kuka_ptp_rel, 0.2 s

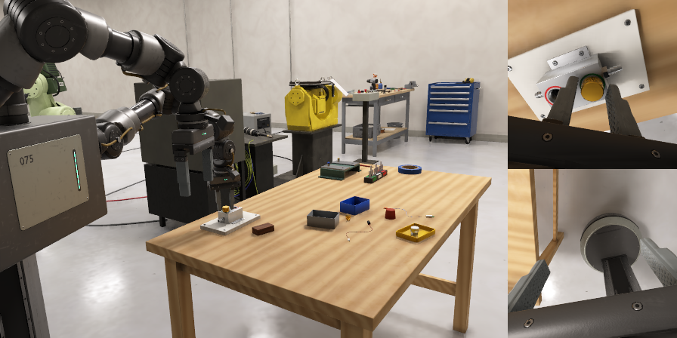R joints 140 -12 -116 87 -54 50 -166, 452 69 316, 0 0 -100, 0 -100 0, 110. L joints 6 107 -30 113 -62 6 55, 299 607 73, 1 0 -100, -81 -58 -1, 35. Torso joints 683. Base. Camera 837 -740 553, -29 93 -23, 96 29 -4

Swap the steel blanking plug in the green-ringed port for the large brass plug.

L: PTP_REL {A1 1.76, A2 -1.16, A3 -0.18, A4 -0.23, A5 -2.08, A6 -0.53, A7 23.42}
